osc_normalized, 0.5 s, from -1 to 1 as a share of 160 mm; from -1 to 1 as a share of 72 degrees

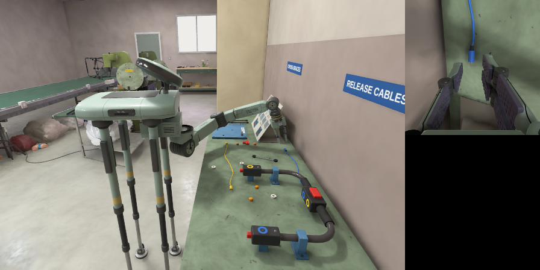R 855 147 85, 32 -2 -95, -94 7 -33, 30. Base. Camera 314 -1156 633, 2 93 -36, 100 -3 -2

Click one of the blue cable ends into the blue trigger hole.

[0.028, 0.021, -0.025, -0.008, 0.013, -0.001, 0.50, 0.000, 0.000, 0.000]
